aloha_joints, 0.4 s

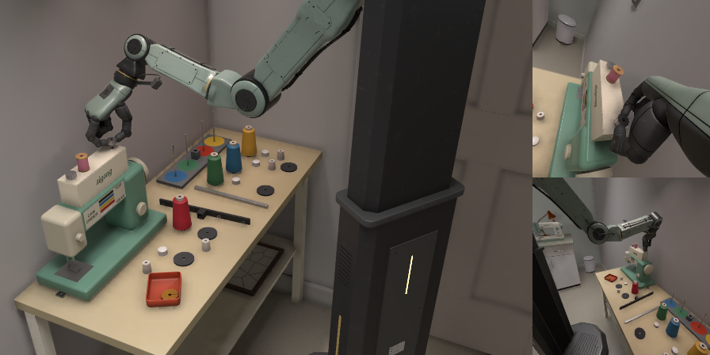R joints -33 30 74 33 -87 -60, 532 432 302, 0 0 -100, -11 99 0, 9, tips 23 37 128, 24 76 130, 8 54 76, -13 51 67. Torso joints 841. Base. Camera -918 764 1102, 74 -41 -54, -48 -88 0
[-0.572, 0.526, 1.297, 0.568, -1.512, -1.054, 0.08, 0.023, 0.037, 0.128, 0.024, 0.076, 0.130, 0.008, 0.054, 0.076, -0.013, 0.051, 0.067, 0.841, 0.000, 0.000, 0.000]

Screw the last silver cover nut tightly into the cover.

[-0.572, 0.521, 1.287, 0.569, -1.499, -1.062, 0.00, 0.023, 0.045, 0.125, 0.025, 0.067, 0.126, 0.008, 0.053, 0.076, -0.013, 0.051, 0.068, 0.841, 0.000, 0.000, 0.000]
